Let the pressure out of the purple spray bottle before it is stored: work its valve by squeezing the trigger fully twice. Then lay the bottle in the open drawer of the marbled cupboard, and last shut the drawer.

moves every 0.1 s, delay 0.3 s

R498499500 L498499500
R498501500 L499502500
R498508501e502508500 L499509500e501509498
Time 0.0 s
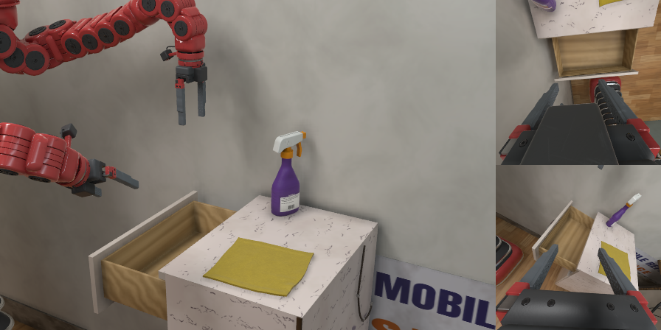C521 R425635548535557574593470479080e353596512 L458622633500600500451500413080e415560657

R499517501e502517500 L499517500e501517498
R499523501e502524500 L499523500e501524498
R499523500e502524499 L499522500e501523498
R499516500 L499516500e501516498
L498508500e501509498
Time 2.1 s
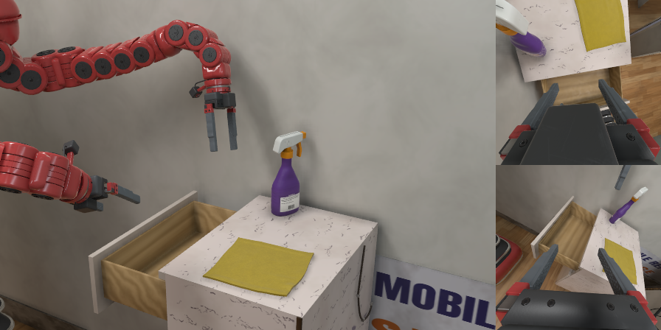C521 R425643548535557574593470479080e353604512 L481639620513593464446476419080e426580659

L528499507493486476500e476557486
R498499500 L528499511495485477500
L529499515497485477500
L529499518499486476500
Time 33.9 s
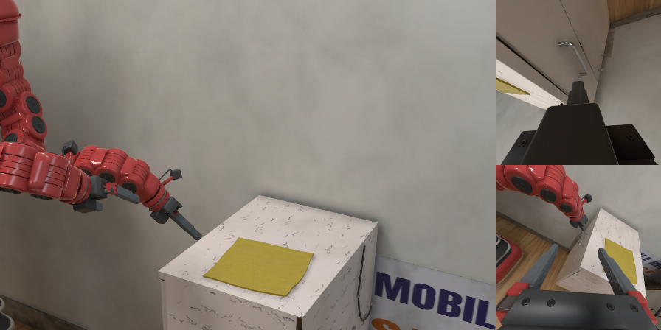C521 R425643548535557574593470479080e353604512 L460692606563576515441534574000e369649605

L491493506501499501540
L495497503501499500540
L498498502501499500540
L499499501501500500540
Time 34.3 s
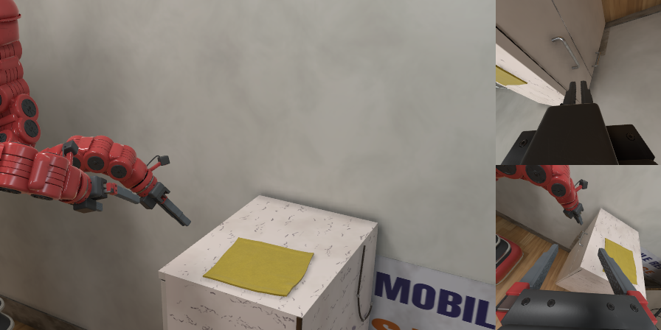C521 R425643548535557574593470480080e353604512 L455686610562577516440533573016e364647604

L499499501500500500528
L499499501500500500500
hold
hold
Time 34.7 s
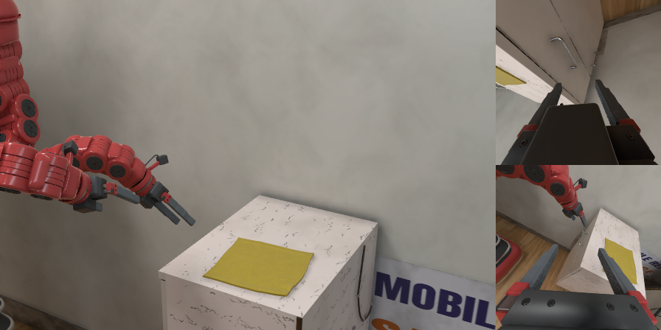C521 R425643548535557574593470479080e353604512 L454686610562577517440532573074e364647603

hold
hold
L500499501
hold
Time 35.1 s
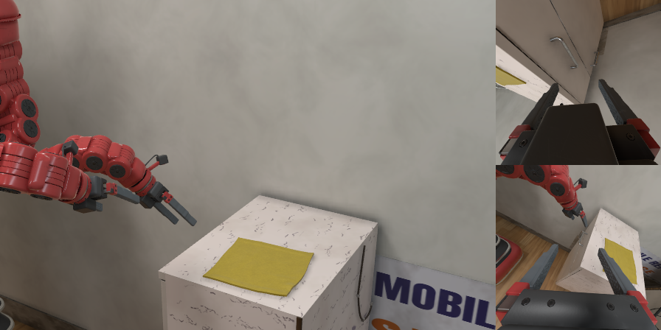C521 R425643548535557574593470479080e353604512 L454686610562577517440532573080e364647603

hold
hold
hold
hold
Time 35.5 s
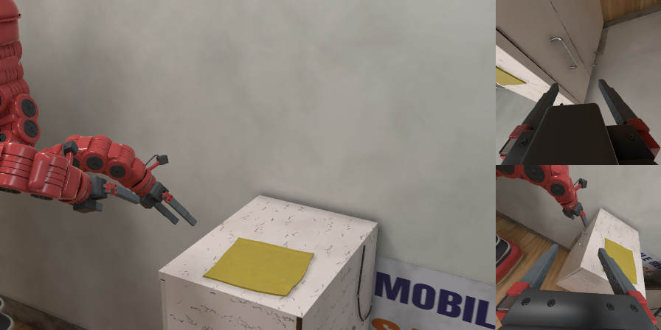C521 R425643548535557574593470479080e353604512 L454686611562577517440532573080e364647603

done
